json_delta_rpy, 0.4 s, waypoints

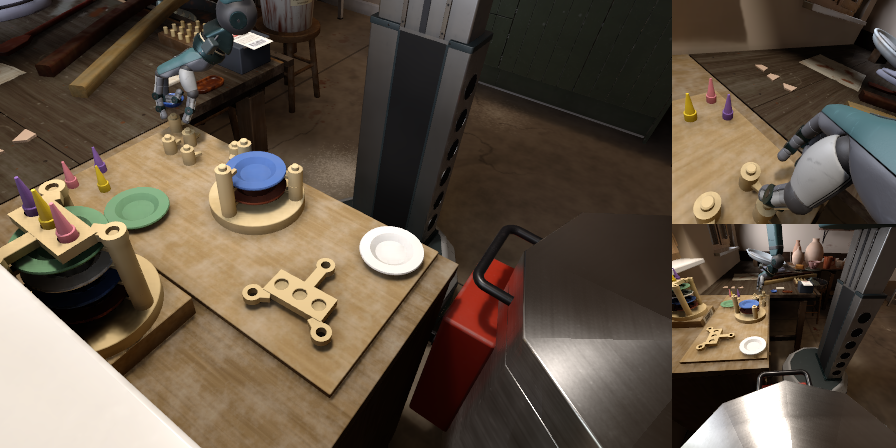R 445 -279 803, 38 15 -91, 37 -93 0, 20, tips 15 22 124, 15 71 126, 6 43 74. Camera 912 448 1294, -60 -40 -70, -60 80 5

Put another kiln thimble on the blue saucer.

{"arm": {"position": {"x": 29.3, "y": 4.8, "z": -37.2}, "rotation": {"roll": -0.1, "pitch": 0.0, "yaw": 2.7}, "thumb": {"thumb_x": 0.7, "thumb_y": 0.5, "thumb_z": 0.0}, "index": {"index_x": -0.1, "index_y": -0.2, "index_z": 0.0}, "middle": {"middle_x": -0.1, "middle_y": 0.2, "middle_z": -0.4}}}
